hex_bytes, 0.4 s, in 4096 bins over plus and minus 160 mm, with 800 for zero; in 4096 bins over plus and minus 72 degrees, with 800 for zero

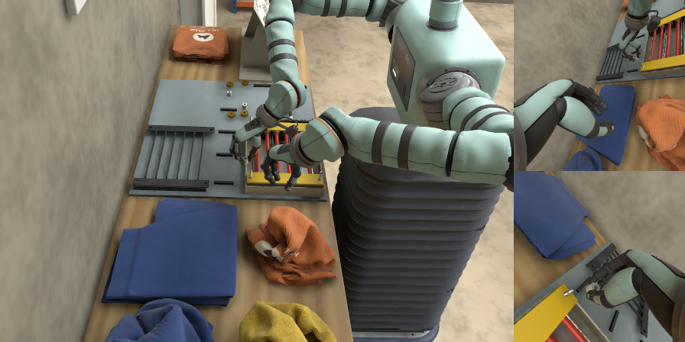R 8 825 998, -2 100 -4, -98 -2 -18, 7, tips 11 29 104, 20 47 106, 5 49 105. L 80 668 739, 0 100 1, 77 1 -63, 19, tips 12 -23 105, 20 -55 105, 5 -55 105. Base. Camera 927, 3 66 75, 100 -5 0

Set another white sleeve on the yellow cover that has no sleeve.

8C978882F800800800FFF7FE7CD81A81081A80B80381A80D7FE7FE801800800800C1F800800800800800800800800800800800800
